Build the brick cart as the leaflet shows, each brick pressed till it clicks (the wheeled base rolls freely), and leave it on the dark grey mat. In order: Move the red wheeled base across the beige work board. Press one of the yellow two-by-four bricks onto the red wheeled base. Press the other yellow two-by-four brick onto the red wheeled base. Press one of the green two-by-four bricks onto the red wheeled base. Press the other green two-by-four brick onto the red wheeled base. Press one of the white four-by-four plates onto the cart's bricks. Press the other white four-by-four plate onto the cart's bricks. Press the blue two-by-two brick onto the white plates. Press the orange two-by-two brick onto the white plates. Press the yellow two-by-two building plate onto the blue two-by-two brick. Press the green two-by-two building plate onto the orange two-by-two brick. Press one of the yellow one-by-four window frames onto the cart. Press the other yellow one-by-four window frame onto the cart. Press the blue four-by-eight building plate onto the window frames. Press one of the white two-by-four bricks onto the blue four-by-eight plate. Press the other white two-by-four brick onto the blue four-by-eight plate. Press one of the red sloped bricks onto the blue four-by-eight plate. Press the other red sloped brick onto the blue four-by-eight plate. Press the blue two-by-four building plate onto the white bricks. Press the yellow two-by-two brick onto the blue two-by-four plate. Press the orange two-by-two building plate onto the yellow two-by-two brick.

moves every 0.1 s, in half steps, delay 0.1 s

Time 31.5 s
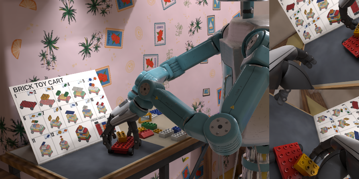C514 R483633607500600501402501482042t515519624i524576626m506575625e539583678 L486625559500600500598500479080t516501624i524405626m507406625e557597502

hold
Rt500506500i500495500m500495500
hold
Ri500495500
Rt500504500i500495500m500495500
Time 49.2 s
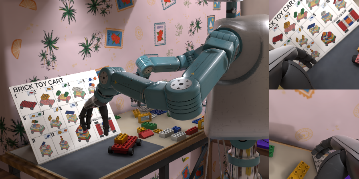C514 R498630710500600500477500597074t515502624i523591626m507591625e567583723 L463613568500600499576500435080t516501624i524405626m507405625e530570499

R500504500500502500500
R500500500
hold
hold
R498520503500496500500
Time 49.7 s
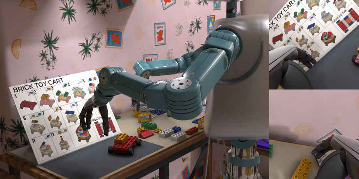C514 R498633710500600500484500599074t515502624i523591626m507591625e566584721 L463614568500600499576500435080t516501624i524405626m507405625e530570499

R495538506500494500500
R496542505
R499534502
R500520500
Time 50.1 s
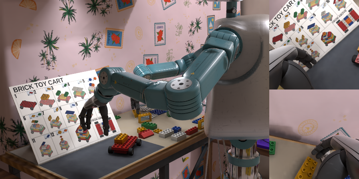C514 R497639711500600500481500598074t515502624i523591626m507591625e567586720 L463614568500600499576500435080t516501624i524405626m507405625e530570499

hold
hold
hold
Rt500505500i500496500m500495500
hold
